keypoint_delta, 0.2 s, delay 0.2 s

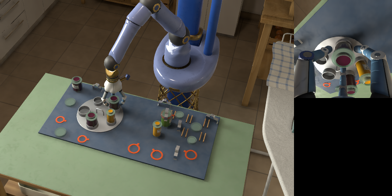R -128 1462 1406, 0 100 0, 14 0 -99, 63, tips 0 -40 147, 35 20 146, -34 20 147. Base. Camera 1537, 2 72 70, 100 -3 0

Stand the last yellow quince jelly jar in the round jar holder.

R500489500500500504501500495t500500500i500501500m499500500 B500500500
